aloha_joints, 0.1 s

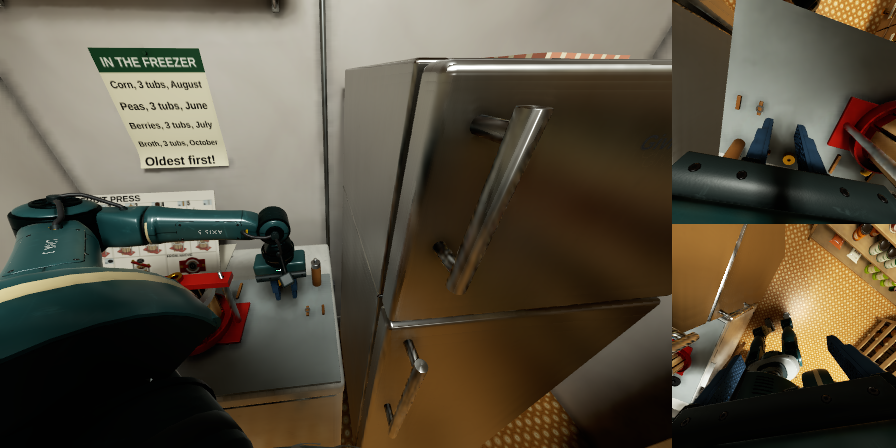R joints 150 45 -99 108 -38 108 -106, 282 -176 516, 0 0 -100, -9 -100 0, 110. L joints 67 83 -82 121 -100 79 82, 344 365 124, 0 0 -100, -68 73 0, 30. Torso joints 487. Base. Head 34 34. Camera 103 50 585, 69 47 -55, 56 -83 0
[1.175, 1.453, -1.435, 2.117, -1.743, 1.375, 1.430, 0.27, 2.622, 0.781, -1.721, 1.881, -0.659, 1.889, -1.850, 1.00, 0.487, 0.000, 0.000, 0.000, 0.595, 0.586]

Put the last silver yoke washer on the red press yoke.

[1.159, 1.287, -1.500, 1.968, -1.803, 1.313, 1.417, 0.27, 2.620, 0.783, -1.722, 1.887, -0.659, 1.884, -1.848, 1.00, 0.489, 0.000, 0.000, 0.000, 0.593, 0.586]
